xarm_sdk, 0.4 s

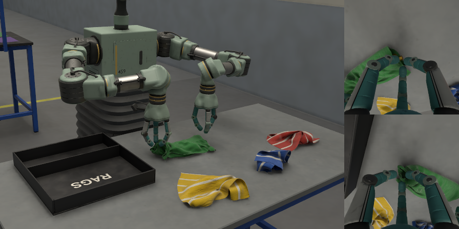R 474 -110 62, 0 0 -100, 0 100 0, 22, tips 0 -20 147, 15 10 148, -15 10 148. L 470 123 64, 0 0 -100, -1 100 0, 15, tips 0 14 146, 15 -5 146, -15 -5 147. Base. Camera 1580 -873 655, -75 56 -34, 59 81 4
right.set_servo_cartesian([474.2, -109.5, 61.9, 180.0, 0.1, -180.0])
right.set_gripper_position(129)
right.move_thumb(0.0, -20.1, 146.6)
right.move_index(14.9, 9.8, 147.7)
right.move_middle(-15.3, 10.1, 147.7)
left.set_servo_cartesian([469.9, 123.0, 64.0, -179.7, 0.0, -179.6])
left.set_gripper_position(89)
left.move_thumb(0.0, 13.9, 145.7)
left.move_index(15.3, -5.5, 146.3)
left.move_middle(-15.3, -5.3, 146.7)
base.move(0.0, 0.0, 0.0)

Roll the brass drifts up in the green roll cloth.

right.set_servo_cartesian([472.6, -123.9, 87.1, 180.0, 0.0, -179.9])
right.set_gripper_position(235)
right.move_thumb(0.0, -31.3, 146.7)
right.move_index(26.6, 15.9, 146.3)
right.move_middle(-26.8, 15.1, 146.3)
left.set_servo_cartesian([468.1, 138.3, 86.4, -179.8, -0.1, -179.6])
left.set_gripper_position(203)
left.move_thumb(0.0, 28.3, 146.4)
left.move_index(24.0, -13.8, 146.3)
left.move_middle(-24.3, -14.4, 146.5)
base.move(0.2, 0.0, 0.0)
